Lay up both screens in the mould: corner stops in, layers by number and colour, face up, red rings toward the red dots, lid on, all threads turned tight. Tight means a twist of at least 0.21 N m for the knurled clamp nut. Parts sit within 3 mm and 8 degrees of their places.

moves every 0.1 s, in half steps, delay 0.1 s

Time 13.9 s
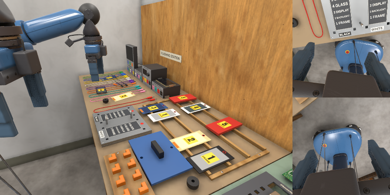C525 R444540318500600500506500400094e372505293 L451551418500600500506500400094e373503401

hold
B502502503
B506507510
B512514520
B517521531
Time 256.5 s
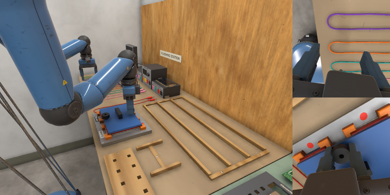C525 R483591414500600500509500400029e448546343 L408584511500600500597500523076e375534438

R502498501500548500500
R502498501500548500500
R502498501500550500500
R502498501500550500500
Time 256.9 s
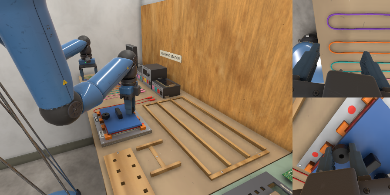C525 R483591414500600500472500404029e448546343 L408584511500600500597500523076e375534438

R502498501500548500500
R502498501500538500500
R502498501500526500500
R502498501500518500500
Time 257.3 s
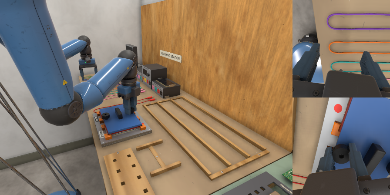C525 R483591414500600500438500421029e448546343 L408584511500600500597500523076e375534438

R502498501500518500500
R500498500500518500500
R500498500500518500500
R500498500498518499500
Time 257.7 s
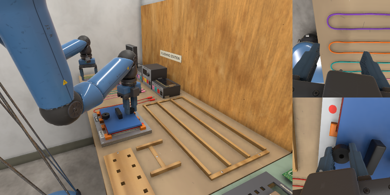C525 R483591414500600500429500430029e448546343 L408584511500600500597500523076e375534438

R500498500498518499500
R500498500500518500500
R500500500500496500500
hold
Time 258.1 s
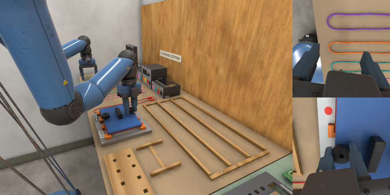C525 R483591414500600500421500439029e449546343 L408584511500600500597500523076e375534438

hold
hold
hold
hold
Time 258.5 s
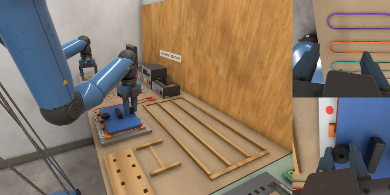C525 R483591414500600500424500435029e448546343 L408584511500600500597500523076e375534438

R500500500500522500500
R500500500500540500500
R500500500500532500500
hold
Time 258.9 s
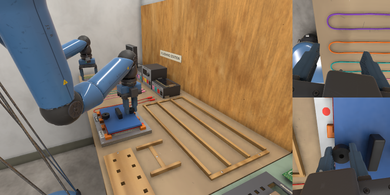C525 R483591414500600500418500443029e448546343 L408584511500600500597500523076e375534438

hold
hold
R500500500498502499513
hold
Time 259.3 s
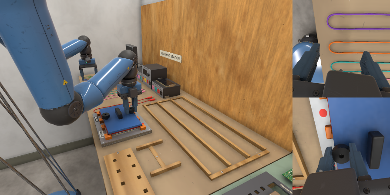C525 R483591414500600500413500450029e448546343 L408584511500600500597500523076e375534438

hold
hold
hold
hold
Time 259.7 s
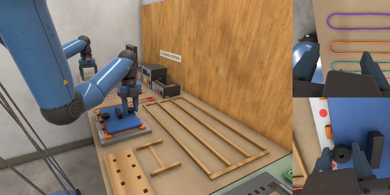C525 R483591414500600500413500451042e449546343 L408584511500600500597500523076e375534438

hold
hold
hold
hold
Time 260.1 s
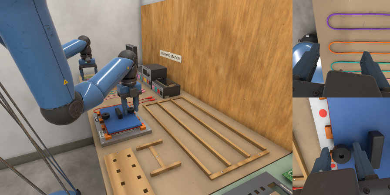C525 R483591414500600499413500451042e449546343 L408584511500600500597500523076e375534438

hold
hold
hold
hold
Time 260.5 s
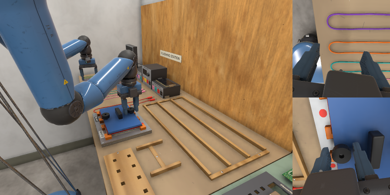C525 R483591414500600499413500451042e449546343 L408584511500600500597500523076e375534438

hold
hold
hold
hold
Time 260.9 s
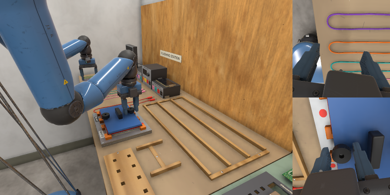C525 R483591414500600499413500451042e449546343 L408584511500600500597500523076e375534438

hold
hold
hold
hold
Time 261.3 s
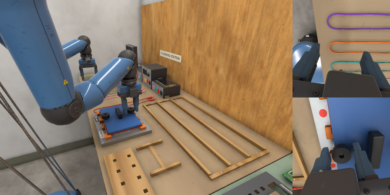C525 R483591414500600499413500451042e449546343 L408584511500600500597500523076e375534438

hold
hold
hold
hold
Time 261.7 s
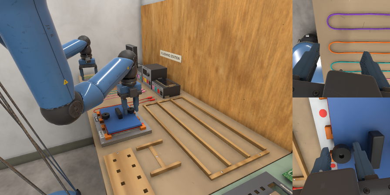C525 R483591414500600499413500451042e449546343 L408584511500600500597500523076e375534438

hold
hold
hold
hold
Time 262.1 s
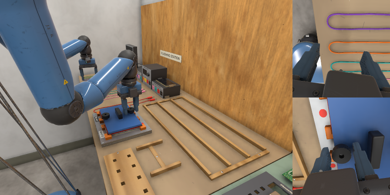C525 R483591414500600499413500451042e449546343 L408584511500600500597500523076e375534438

hold
hold
hold
hold
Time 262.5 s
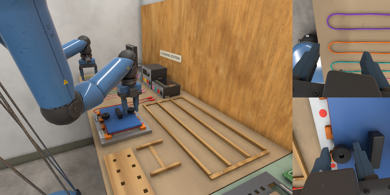C525 R483591414500600499413500451042e449546343 L408584511500600500597500523076e375534438

hold
hold
hold
hold
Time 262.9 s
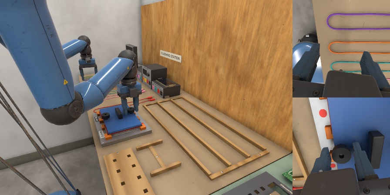C525 R483591414500600499413500451042e449546343 L408584511500600500597500523076e375534438

hold
hold
hold
hold
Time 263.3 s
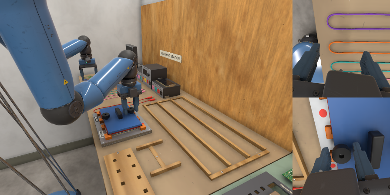C525 R483591414500600499413500451042e449546343 L408584511500600500597500523076e375534438

hold
hold
hold
hold
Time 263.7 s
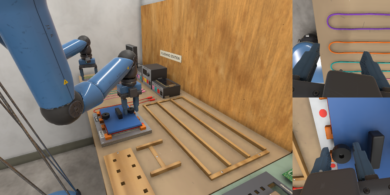C525 R483591414500600499413500451042e449546343 L408584511500600500597500523076e375534438

hold
hold
R500488500
R500472496503500499500
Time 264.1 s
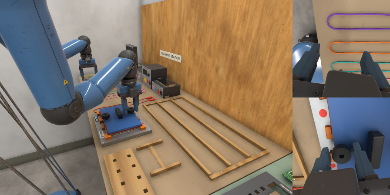C525 R483591414500600499413500451042e449546343 L408584511500600500597500523076e375534438

R502454479503506499500
R507444455500514500500
R513462423499522502500
R515488396499530502500
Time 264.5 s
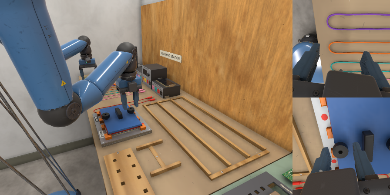C525 R483584411501600501411501454042e448546341 L408584511500600500597500523076e375534438

R518502384500534500500
R518504383498534499500
R516504388498534499500
R514504400498530499500
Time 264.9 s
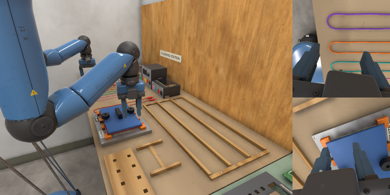C525 R487581389500600501403500475042e438546327 L408584511500600500597500523076e375534438

R511504427498522499500
R508504454498514499500
R505502476
hold
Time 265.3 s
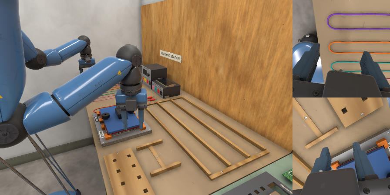C525 R489581370500600501400500495042e428544322 L408584511500600500597500523076e375534438

hold
hold
hold
hold
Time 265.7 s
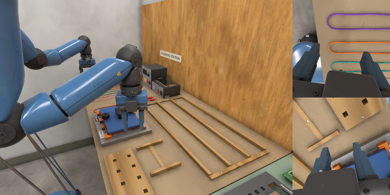C525 R490582368500600500400500496042e428544322 L408584511500600500597500523076e375534438

hold
hold
hold
hold
